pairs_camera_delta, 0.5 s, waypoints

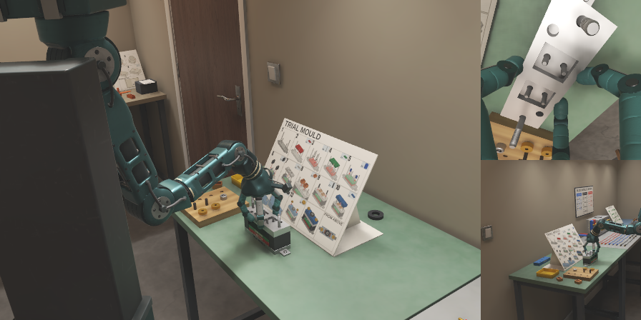R 57 172 1293, 9 91 41, -85 28 -45, 54, tips 0 -53 152, 24 14 149, -23 13 149. Base. Camera 746, -7 -92 -39

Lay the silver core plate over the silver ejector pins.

position x=+0 y=+0 z=+0 grip=+4 thumb thumb_x=+0 thumb_y=-2 thumb_z=+0 index index_x=+2 index_y=+1 index_z=+0 middle middle_x=-2 middle_y=+1 middle_z=+0 | base forward=+0 left=+0 turn_left=+0.0
